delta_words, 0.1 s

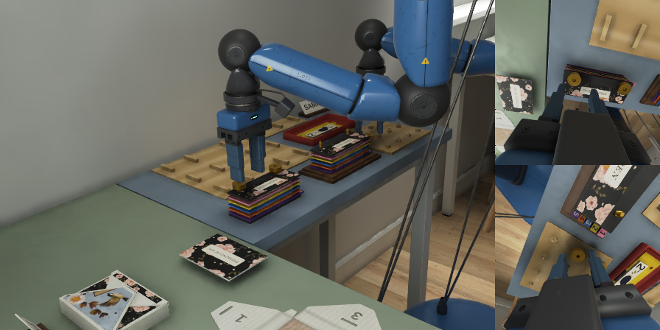R 272 457 1311, 0 100 0, -100 0 4, 40. L -24 412 980, 0 100 0, 69 0 73, 45. Base. Camera 504, -2 38 93, 100 6 0

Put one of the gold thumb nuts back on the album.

R down 2 tipaway 0 L right 0 B500500500
